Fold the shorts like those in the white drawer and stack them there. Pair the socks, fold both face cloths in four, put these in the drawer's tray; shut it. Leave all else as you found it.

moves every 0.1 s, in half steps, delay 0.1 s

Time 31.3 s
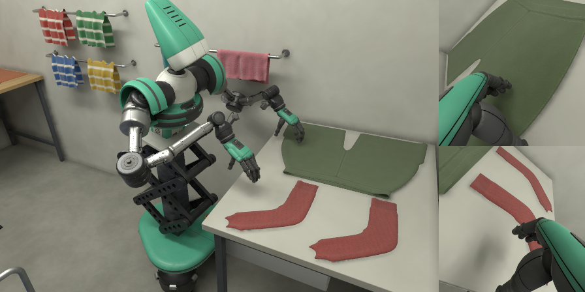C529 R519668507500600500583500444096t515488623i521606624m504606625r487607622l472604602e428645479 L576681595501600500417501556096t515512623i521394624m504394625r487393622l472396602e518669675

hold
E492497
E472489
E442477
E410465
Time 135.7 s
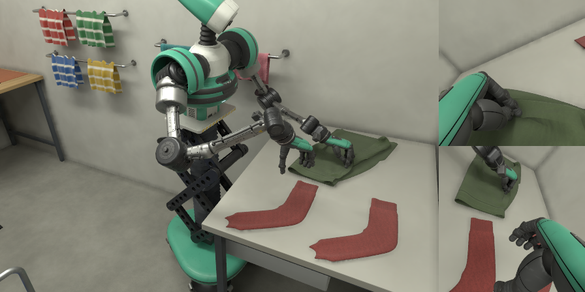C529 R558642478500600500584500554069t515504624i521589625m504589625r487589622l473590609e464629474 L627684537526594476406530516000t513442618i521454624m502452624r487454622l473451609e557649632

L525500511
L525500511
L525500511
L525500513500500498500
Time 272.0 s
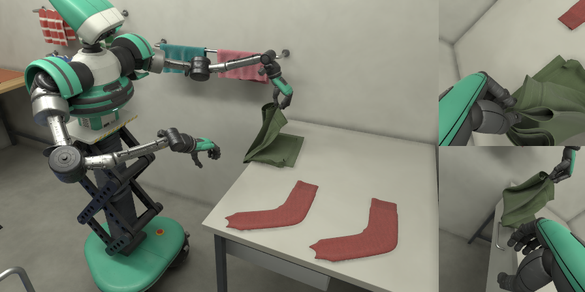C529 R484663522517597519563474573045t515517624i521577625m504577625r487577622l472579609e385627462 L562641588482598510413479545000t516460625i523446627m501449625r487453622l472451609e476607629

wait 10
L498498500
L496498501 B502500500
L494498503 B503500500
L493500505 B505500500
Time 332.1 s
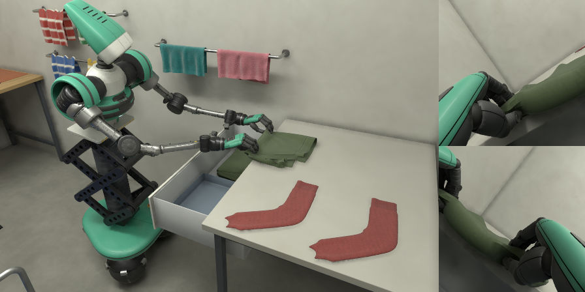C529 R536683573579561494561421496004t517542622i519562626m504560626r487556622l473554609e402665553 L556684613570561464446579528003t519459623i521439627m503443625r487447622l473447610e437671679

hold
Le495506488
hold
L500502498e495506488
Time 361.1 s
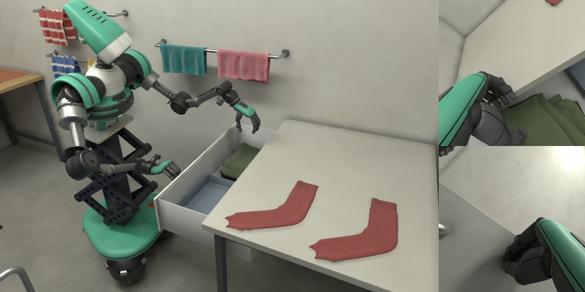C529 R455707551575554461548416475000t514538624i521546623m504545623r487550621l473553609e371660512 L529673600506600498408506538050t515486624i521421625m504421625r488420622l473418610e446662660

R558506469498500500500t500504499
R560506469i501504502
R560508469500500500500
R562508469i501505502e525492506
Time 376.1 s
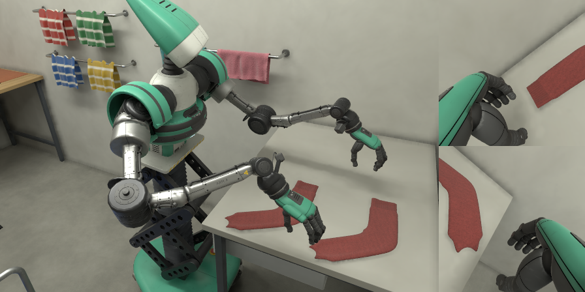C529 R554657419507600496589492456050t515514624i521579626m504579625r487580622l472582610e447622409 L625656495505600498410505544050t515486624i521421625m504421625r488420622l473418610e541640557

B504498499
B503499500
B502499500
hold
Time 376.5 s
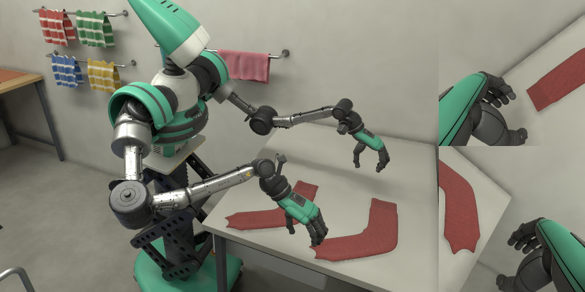C529 R555657417507600496589492456050t515514624i521579626m504579625r487580622l472582610e448622407 L626656493505600498410505544050t515486624i521421625m504421625r488420622l473418610e542640556

hold
hold
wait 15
E496498
E478489
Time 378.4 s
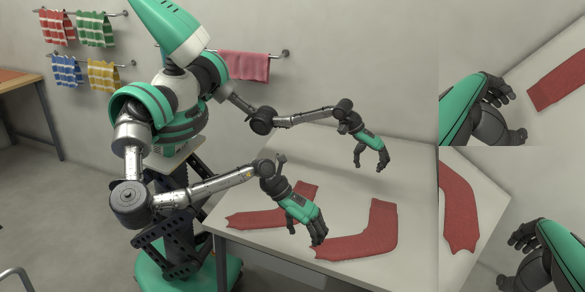C529 R555657417507600496589491456050t515514624i521579626m504579625r487580622l472582610e448622407 L626656493505600498411505544050t515486624i521421625m504421625r488420622l473418610e542640556

E452476
E434467
E436468
hold
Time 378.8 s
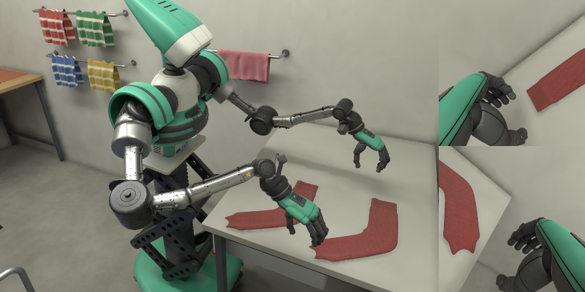C529 R555657417507600496589491456050t515514624i521579626m504579625r487580622l472582610e448622407 L626656493505600498411505544050t515486624i521421625m504421625r488420622l473418610e542640556

hold
hold
hold
hold
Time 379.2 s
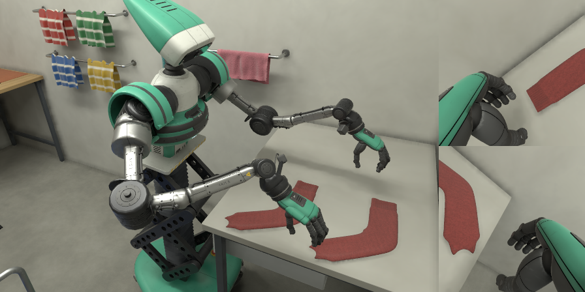C529 R555657417507600496589491456050t515514624i521579626m504579625r487580622l472582610e448622407 L626656493505600498411505544050t515486624i521421625m504421625r488420622l473418610e542640556

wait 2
R500502500 L500502500
R500516500e502540508 L500518500e500518496
R500536500501500502500e505578515 L500538500501500502500e501542493
R499552498e506596517 L500552500e503560492
R501546497e507592514 L502544499e504560494
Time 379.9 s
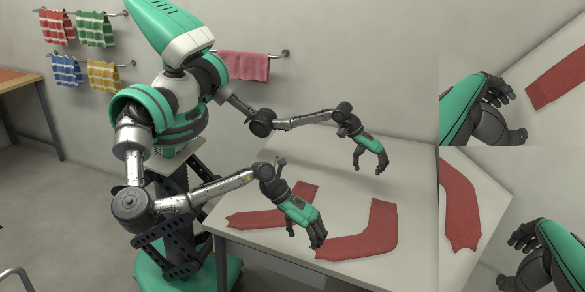C529 R555661417507600496589492456050t515514624i521579626m504579625r487580622l472582610e448630409 L626660493504600498410505544050t515486624i521421625m504421625r488420622l473418610e542644555

R500534500e509584513 L500530500e506556495
R498514501499502498500e510566515 L498510501499500498500e506536495
R498498501e507536514 L498496501e503514496
Re502510508
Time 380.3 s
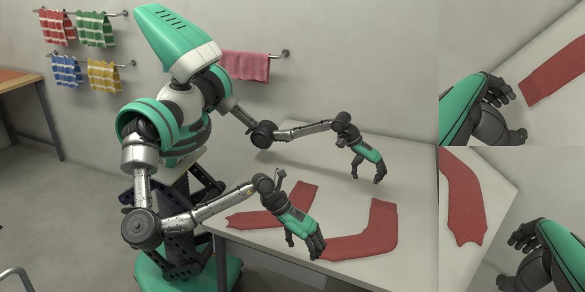C529 R555669417507600496589492456050t515514624i521579626m504579625r487580622l472582610e450648412 L626668493504600498410505544050t515486624i521421625m504421625r488420622l473418610e543656554

hold
R498502501
hold
R509502505500504500500t500501500 L504504494
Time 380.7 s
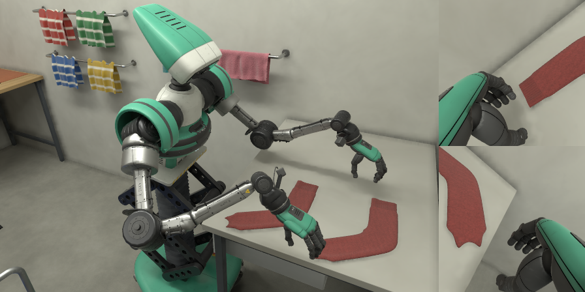C529 R555668417508600496589491456050t515514624i521579626m504579625r487580622l472582610e450649413 L626667493505600498410505544050t515486624i521421625m504421625r488420622l473418610e543655554

R522502514501510502500 L510506484e513484500
R540504523502516504500i500499500m500499500r500499500l500499500 L517510471t500499500i500501500r500501500l500501500e522472500
R554510529504524503500 L523516464501500502500e524464495
R559516534504528503500t500503500 L523524460t500497500l500501500e522464485
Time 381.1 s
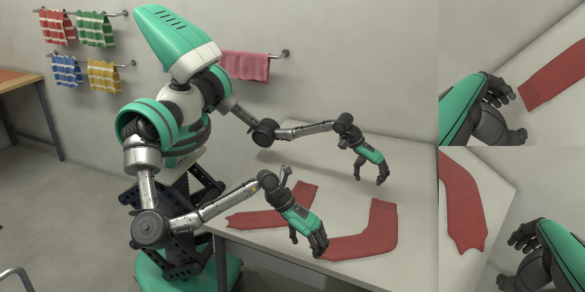C529 R560668419506600496586493450050t515515624i521579626m504579625r487580622l472582610e457651415 L628668489505600498410505544050t515486624i521421625m504421625r488420622l473418610e546652553

R556518533502530504500t500501500m500499500 L524526462501500502500t500492500i500504500m500502500e520464481
R551522531502530504500t500502500i500498500r500499500l500499500 L521528465501500502500t500497500i500502500m500501500r500501500l499501500e515464477
R546526526504528503500t499500500i500499500m500499500 L518530469501502502500t500501500i500501500m500501500
R541530524503528501500 L516532470i500499500
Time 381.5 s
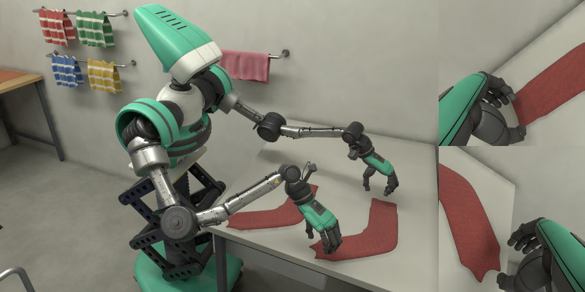C529 R572672426502600498573497432047t515516624i521578626m504578625r487579622l472581610e473653424 L633674481502600499411502545042t515480624i521424625m504422625r488421622l473419610e550644549

R536538523501526502500 L513538471500500500500
R529538519500522500500 L512536479
R520538514500516500500 L508532485t500501500
R512526507499510498500 L505520491
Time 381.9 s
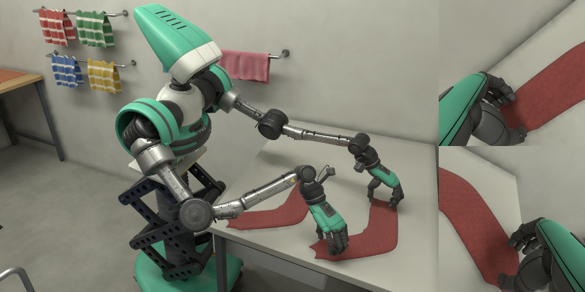C529 R580680431501600499559499419046t515516624i521577626m504578625r487578622l472580610e483653433 L636682475501600500411501545045t515483624i521423625m504422625r488422622l472420610e550638542

R504512505 L500508496
R501502502500502500500
R498500501 L498500501
hold
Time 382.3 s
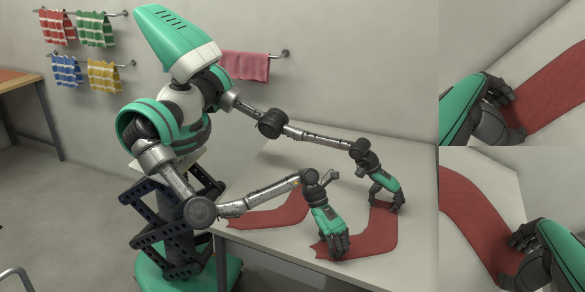C529 R581683432501600499555499416046t515517624i521577626m504578625r487578622l472580610e485654435 L636685474502600499411502545046t515484624i521423625m504422625r488422622l472420610e550637541

hold
hold
R500502500 L500502500
L500504500
R500504500 L500506500
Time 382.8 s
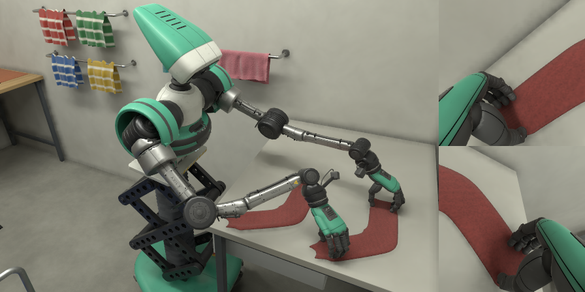C529 R581683432501600499555499416046t515516624i521577626m504577625r487578622l472580610e485654435 L637685474502600499411502545046t515484624i521423625m504422625r488422622l472420610e550637541

Rt501500500 L500506500
L500508500
R500506500
Rt500499501
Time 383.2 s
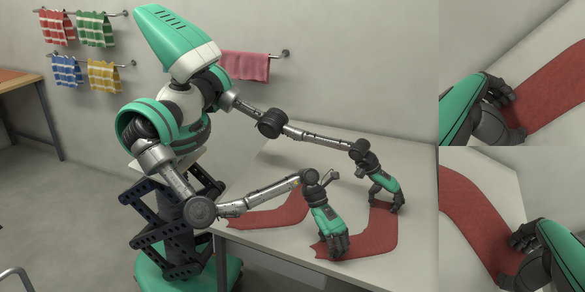C529 R581683431501600499555499416046t515517624i521577626m504577625r487578622l472580610e485654435 L637685474502600499411502545046t515484624i521423625m504422625r488422622l472420610e550636540

hold
L500510500
Li500499500
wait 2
Rt500504499i500498500m500499500r500495500l500496500 Lt500495500i500502500m500501500r500505500l500504500
Rt501514497i500493499m500497499r500494500l500494500 L500508500t501482497i500509499m500505499r500506500l500506500
R500506500t502523495i499488498m500494499r500494500 Lt503469492i500516497m500508498
Rt502520495i499489498m500494499r500496500l500496500 Lt503471491i500516496m500509498r500504500l500505500
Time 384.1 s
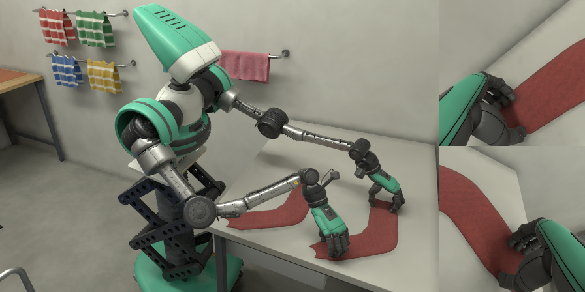C529 R581683432501600499555499416040t515521624i521575625m504576625r487574622l472577610e485654435 L636685474502600499411502545039t515479624i521425625m504424625r488426622l472423610e550636540

Rt501514496i500490498m500493499r500496500l500496500 Lt501485495i500511498m500508499r500506500l500506500
Rt500503500i500496500m500496500r500495500l500494500 L499506503t499501502i500503501m500504501r500507500l500507500
R500504500t499496503r500495500l500494500 Lt499508504i500501501r500506500l500506500
R500504500t499493503i500501501m500499501r500495500 Lt499508504i500500501m500501501r500505500l500505500
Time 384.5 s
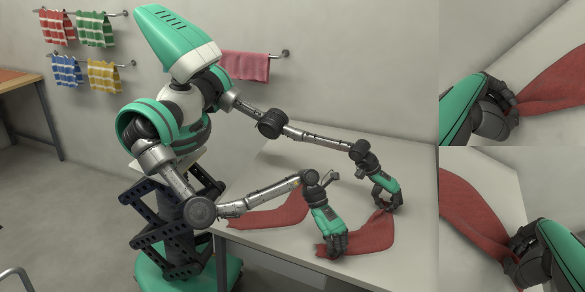C529 R581684431501600499555499416010t517541619i521563623m504568623r487569622l472571610e485654435 L637686474502600499411502545004t517455618i521438623m504434623r488433622l472431610e550637540

Rt499494502r500496500l500496500 L498508501t499507503r500505500l500504500
R500506500t500495502i500502501m500499501r500497500 Lt499506502i500498501
Rt500496501m500500501r500499500l500499500 L498510501t499505502m500500501r500501500
Rt500493502i500504501m500502501r500503500l500503500 Lt500507501i500495501m500497501r500496500l500496500
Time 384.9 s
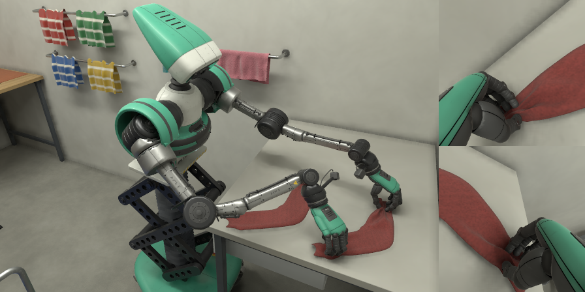C529 R581684431501600499555498416016t515535622i521563624m504567624r488563622l472565610e485654435 L637686474502600499411503545012t516464622i521439624m504435624r488439622l472436610e549637540

Rt499490502i500506501m500504501r500507500l500507500 Lt500511502i500492502m500495501r500491500l500492500
Rt499490502i500507501r500508500l500508500 Lt500512502i500491502m500494501r500491500l500491500
Rt500489501i501506501m500504501 Lt499511501i500492501m500495501
R500508500t500490501 L501510502t499509501i500493501m500496501
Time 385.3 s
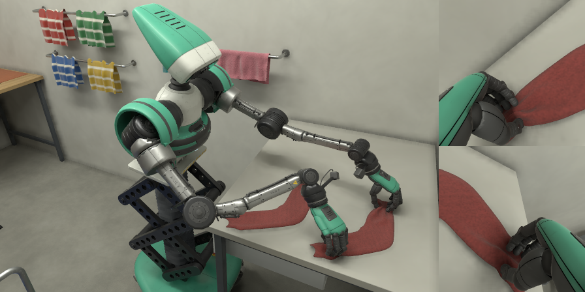C529 R581683432501600499555498416025t515529624i521569625m504569625r487569622l472571610e485654435 L636685474502600499411503545024t515472624i521433625m504431625r488431622l472429610e549637540

Rt500491501i501503501m500503501 Lt500508501
R500506500t500493501i500502500 Lt500506501i500496500
Rt500503500i500498500m500499500r500494500l500495500 Lt501496500i500502500m500501500r500504500l500505500
Rt501514497i499492498m500496499l500494500 Lt501485497i500509498m500504499r500506500l500506500
